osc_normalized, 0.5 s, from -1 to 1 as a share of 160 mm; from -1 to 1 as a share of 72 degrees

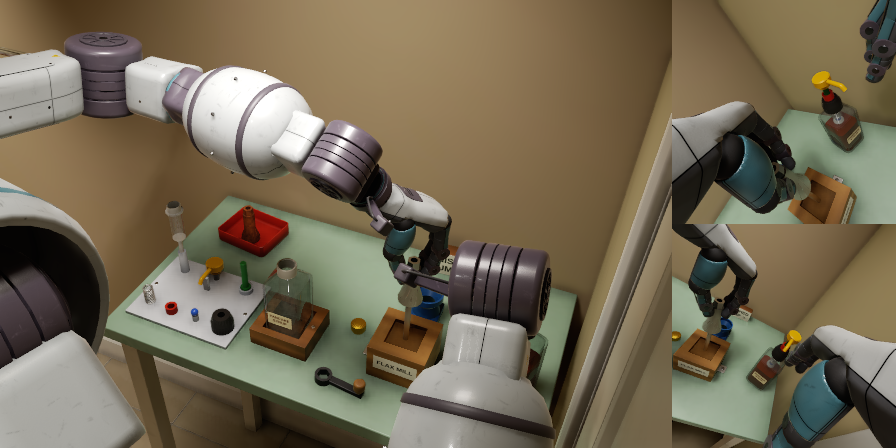R 484 -479 255, 0 0 -100, 100 0 0, 119, tips 21 -14 152, 30 130 154, 6 130 155. L 601 -297 218, -1 0 -100, -90 44 1, 12, tips 21 -42 152, 33 -72 154, 9 -76 155. Camera -100 -635 918, 65 44 -62, 57 -82 0

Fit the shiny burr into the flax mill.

[0.001, 0.001, 0.000, 0.000, 0.000, 0.000, -1.00, 0.000, 0.000, 0.000, 0.000, 0.000, 0.000, 0.000, 0.000, 0.000, -0.002, -0.002, -0.261, 0.000, 0.000, 0.000, 1.00, 0.000, 0.000, 0.000, 0.000, 0.000, 0.000, 0.000, 0.000, 0.000]
